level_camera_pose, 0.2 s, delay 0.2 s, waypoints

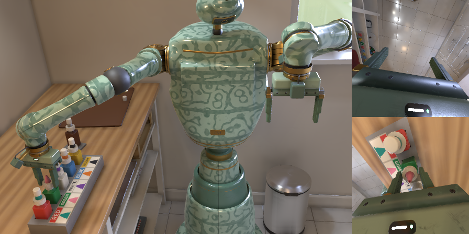R -460 749 950, 0 100 0, -97 0 26, 44. L 276 506 866, 0 100 0, 99 0 -12, 110. Base. Camera 1746, -3 49 87, 100 6 0
R385687488500600500403500526044 L569626466500600500599500488110 B500500500

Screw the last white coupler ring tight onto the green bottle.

R385687487501600499403500476044
